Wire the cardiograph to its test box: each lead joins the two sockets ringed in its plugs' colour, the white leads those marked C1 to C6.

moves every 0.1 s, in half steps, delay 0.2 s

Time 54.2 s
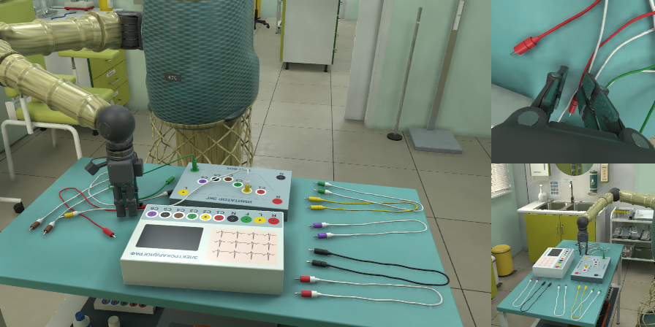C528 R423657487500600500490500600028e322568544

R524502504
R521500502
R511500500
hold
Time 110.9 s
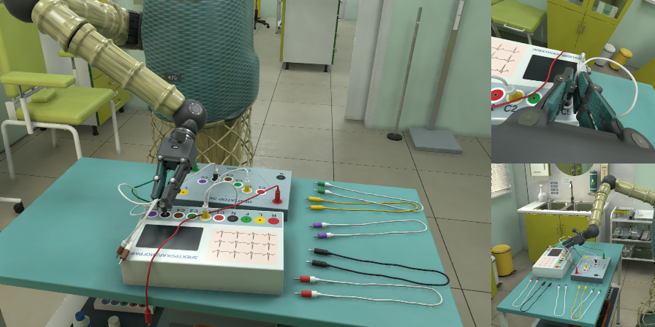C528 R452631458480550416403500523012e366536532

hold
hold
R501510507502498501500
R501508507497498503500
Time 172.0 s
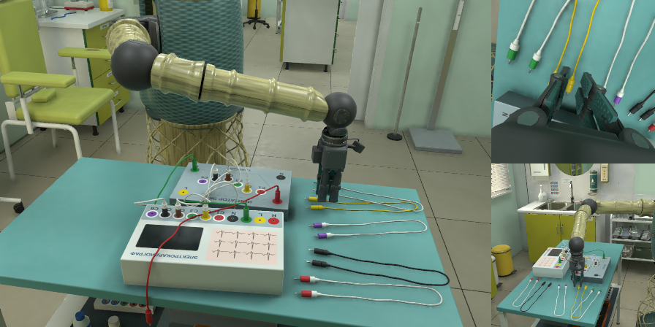C528 R553651492500600501500501400022e437569499

R500526500
R500522500
R500512500
hold
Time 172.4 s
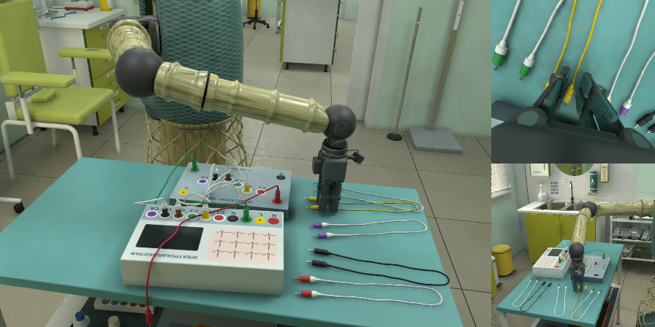C528 R554658492500600500500500400022e437572499

R500504500500500500478
hold
hold
hold
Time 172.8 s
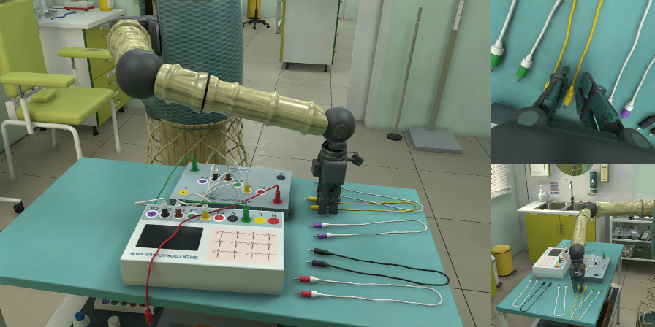C528 R554658492500600500500500400016e437573499

hold
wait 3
R499490502
R500476500499502497500
R497456497499510493500e476484495
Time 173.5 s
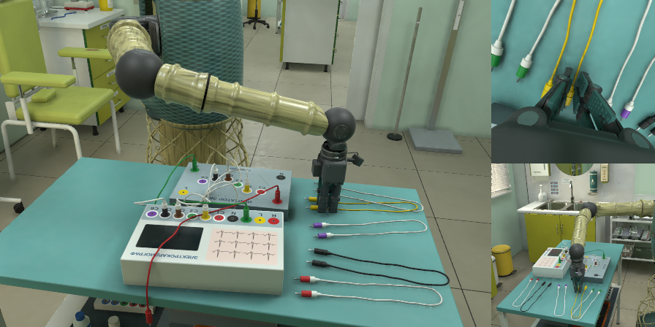C528 R554658492500600500500500400012e437572499

R493440495500518489500
R490426492499530480500
R489420489495540474500
R488414487492546471500
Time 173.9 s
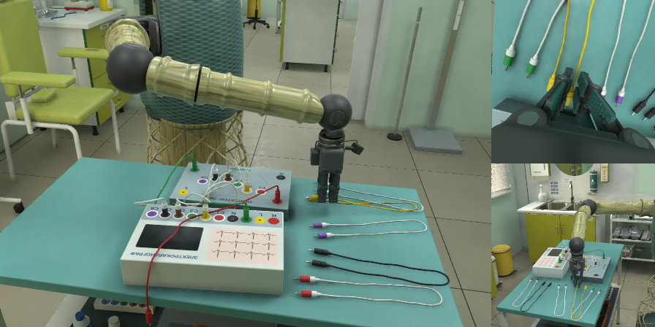C528 R552646491509600498486500401012e429567497

R486408486491550468500
R482412482489550469500e429454499
R477418478485550472500
R469432470483550473500
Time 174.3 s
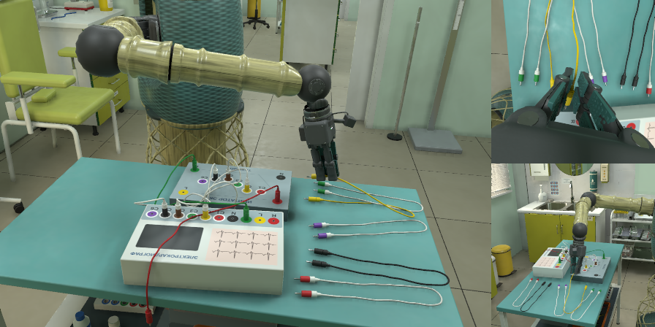C528 R549627487528595484452500412012e414556496

R463444463478550476500
R452460454477550478500e452470506
R442474446475550481500e457482504
R434486439473550482500e466488503
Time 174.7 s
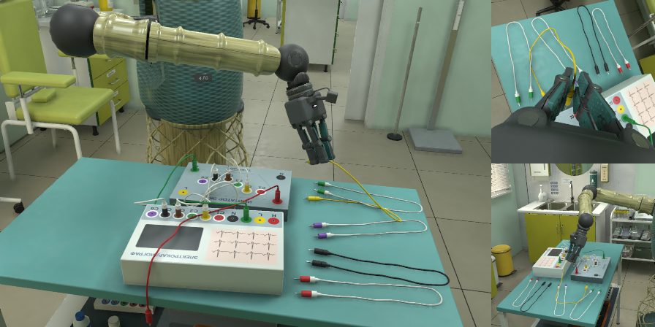C528 R539614478534583455420500440012e403547498

R431490435469550485500e473492502
R427494435470552490500
R429496436469552492500
R433500438470548494500
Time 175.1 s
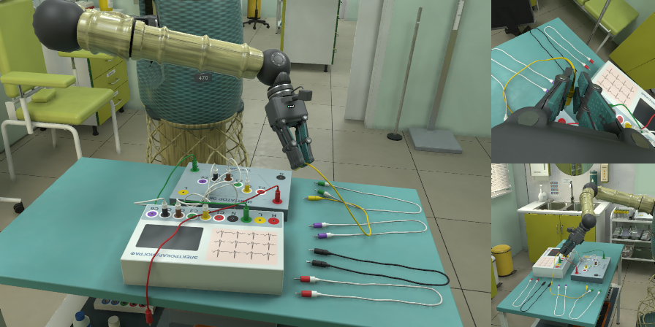C528 R526611466523569431405500469012e396545498

R438506444473542498500
R449524455478534500500
R458544465482526501500
R471556475488518502500
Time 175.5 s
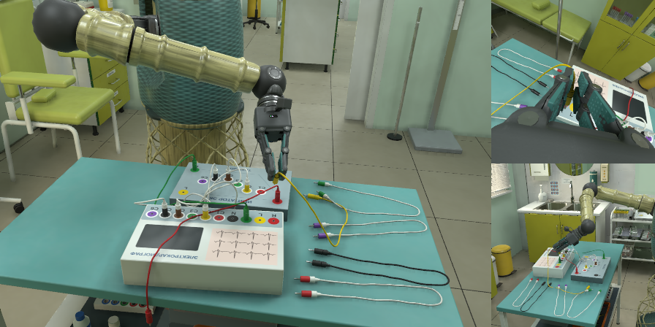C528 R513613454502554416400501499012e397546498

R481554483493512501500
R490542492
R497528497
R498514499
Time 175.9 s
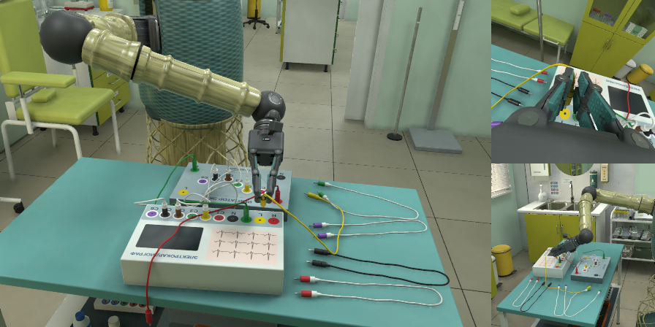C528 R508624450493548413400500508012e400553496

hold
hold
hold
hold
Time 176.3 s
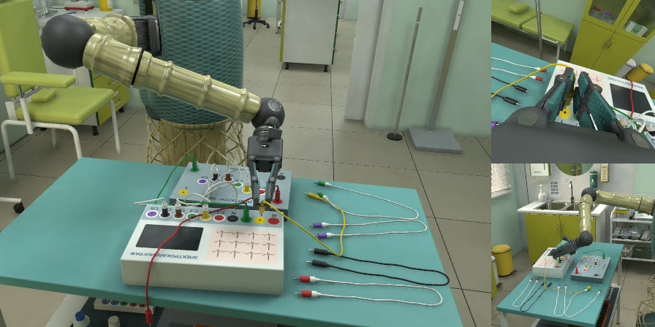C528 R508626450493548413400500508012e400554496

hold
R502498501
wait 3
R497506503
R496514505
R497518503
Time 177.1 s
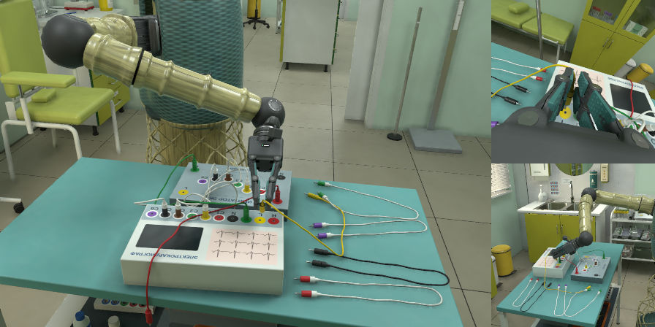C528 R508626450493548413400500508012e400554496

R499516502
R500512500
R500510500
R498508499
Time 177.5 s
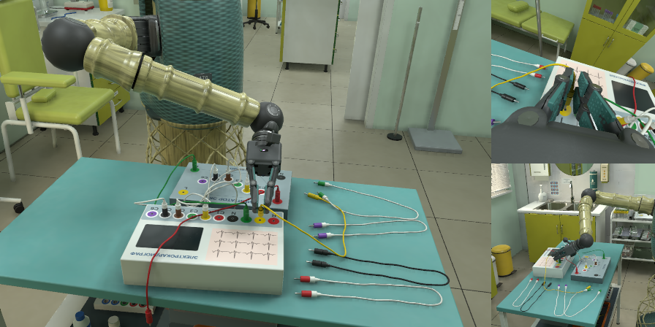C528 R507630451493548413400500508012e400556496

R499506497
R499506497
R500506500
R500506500
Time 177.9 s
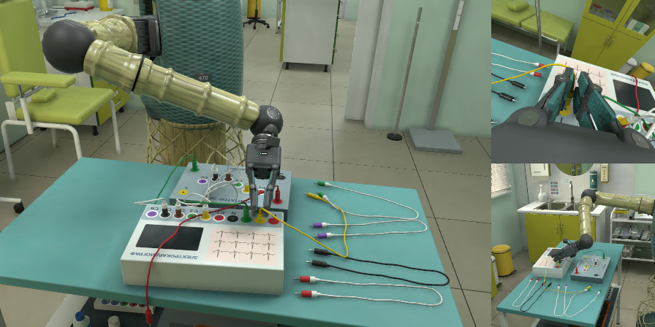C528 R507631450493548413400500508012e400557496

hold
R502506501
R502506505
R501506509502500501500
R502504512504500500500
R502504516507500499500
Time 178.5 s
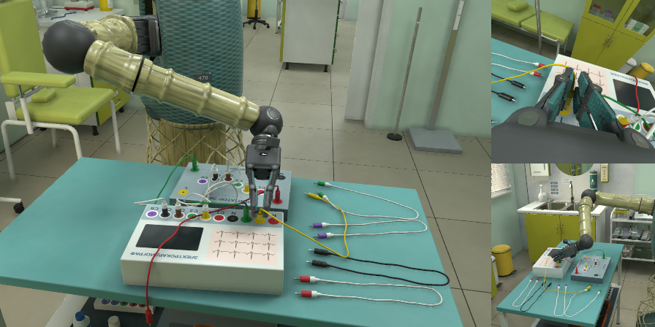C528 R507631450493547412400500508012e401557496

R503504519509500499500
R503506519
R502506516506500500500
R501508513506500500500
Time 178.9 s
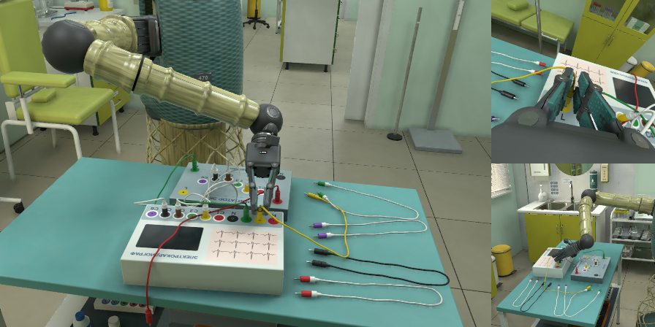C528 R507631452493550414400500509012e400556496

R503508510506500500500
hold
hold
hold
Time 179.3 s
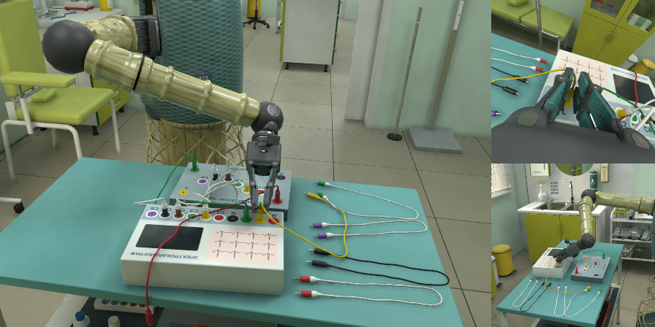C528 R507632454492552415400500509012e401557496

hold
hold
R501506503
R502510501
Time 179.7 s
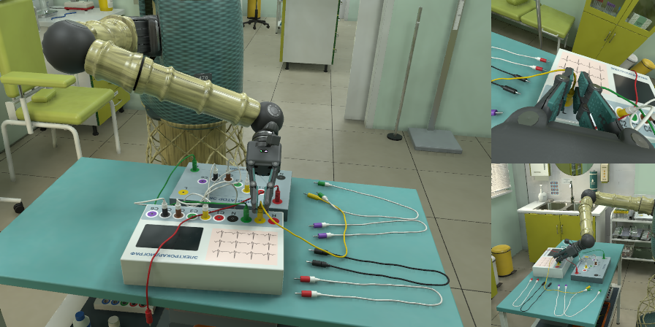C528 R507632454492552415400500509012e401557496

R500514500
R500518500
R501522498503500499500
R501524498
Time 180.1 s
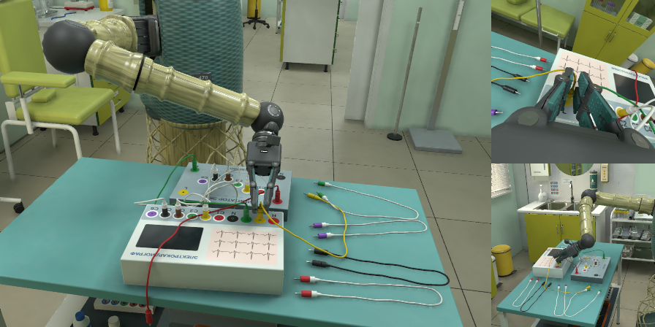C528 R507632454492552415400500509012e401557495

R501524498
R501524498
hold
hold
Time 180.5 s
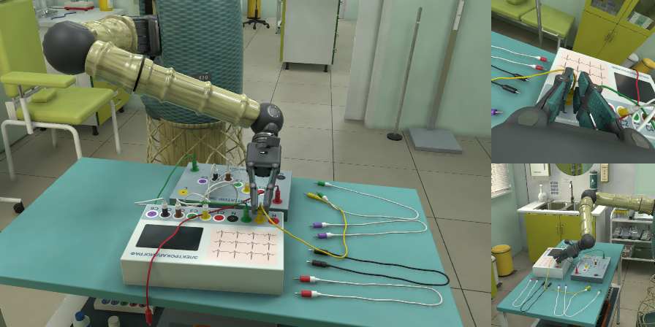C528 R507633454492552415400500509012e401558495

R501510498
R500504500
R500500500
hold
hold
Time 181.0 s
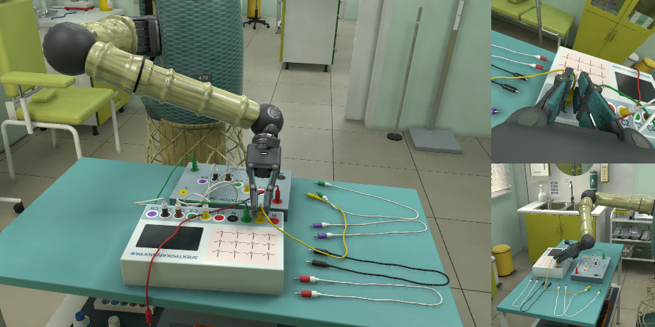C528 R507633454492553415400500509012e400558495

R502502501500500500510
R502502501500500500507
hold
hold
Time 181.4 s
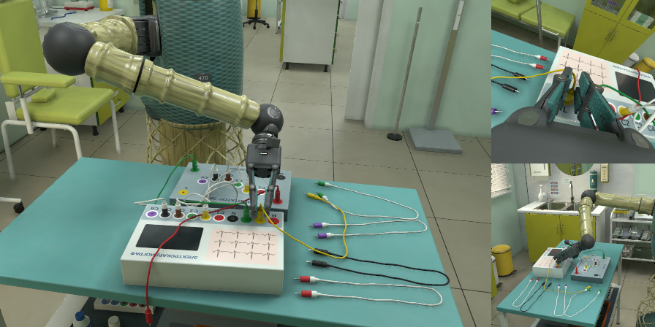C528 R507634454493553415400500509022e401558495

R499498502
R500494511
R502486522
R505476536
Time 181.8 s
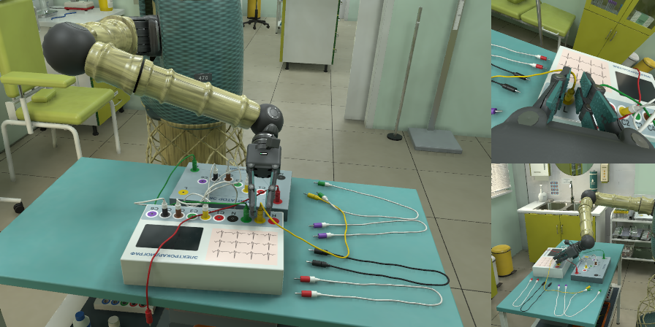C528 R507633455493553415400500509019e401557495

R506464544504498500500
R508450538511494500500
R512442529518492499500
R524448525524488499500
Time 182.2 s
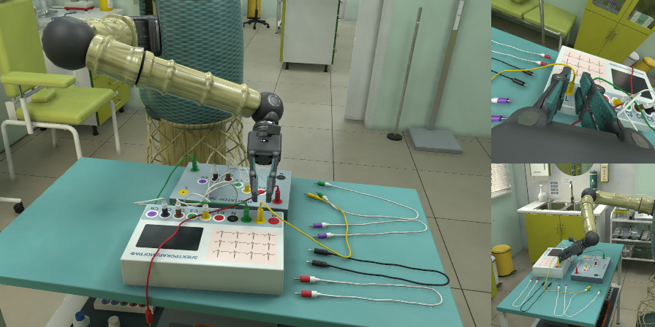C528 R508626463495556417400500506019e400553496

R538462529528486501511
R558484539530484501500
R572500551532484500500
R580508557533482503500e549520496
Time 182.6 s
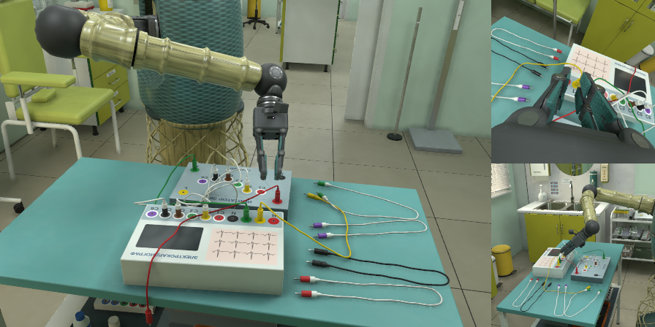C528 R516618470502571430400500496030e399548497

R585512561537480504500
R586518564539480505500
R584526563538480507500
R578544558540478508500
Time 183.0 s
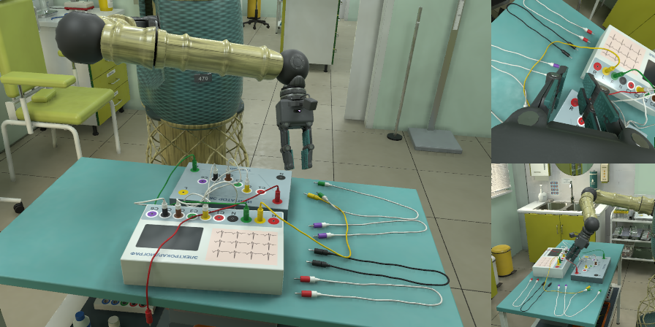C528 R537621484508589455402499481030e412553497

R570558550541478510500e567562499
R558570543539480511500e566572501
R549576538532482511500
R538568529527484509500
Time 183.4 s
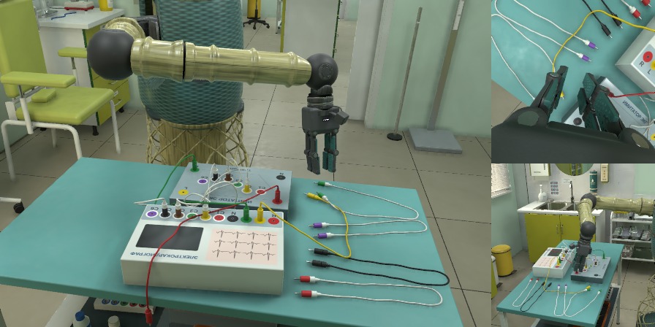C528 R550632494506598481406499467030e427565497

R526556521521488507500
R516538513515492506500
R511524509509494504500
R506510507
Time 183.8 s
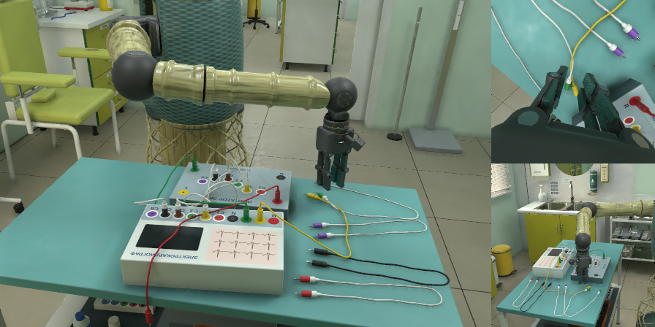C528 R556644499501600498409500458030e437575498

hold
R498500499500500500500
hold
R499500502500500500489
